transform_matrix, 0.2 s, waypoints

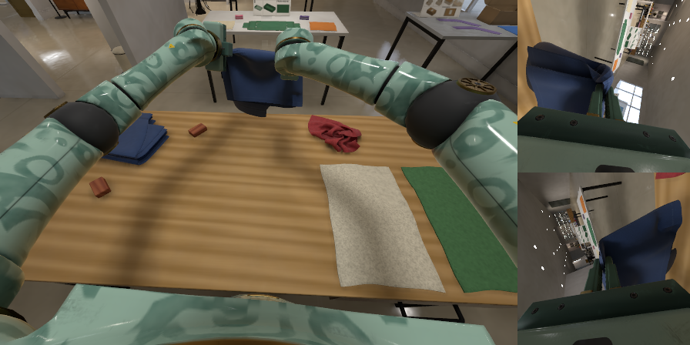R 758 -42 1179, 92 -4 -38, -38 2 -93, 8. L 791 160 1180, 91 -16 -38, 37 -6 93, 7. Base. Camera 123 4 1422, 60 5 -80, 8 -100 0
right matrix: -0.048 -0.378 0.925 0.758 -0.999 0.022 -0.043 -0.042 -0.004 -0.925 -0.379 1.179; gripper: 0.008
left matrix: 0.170 0.373 0.912 0.791 0.985 -0.065 -0.157 0.160 0.000 0.926 -0.378 1.180; gripper: 0.007
base: 0.000 0.000 0.000

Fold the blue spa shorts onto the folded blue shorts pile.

right matrix: -0.048 -0.377 0.925 0.758 -0.999 0.020 -0.043 -0.040 -0.002 -0.926 -0.377 1.180
left matrix: 0.170 0.370 0.913 0.791 0.985 -0.063 -0.158 0.162 -0.001 0.927 -0.375 1.180; gripper: 0.006
base: 0.001 0.015 0.000
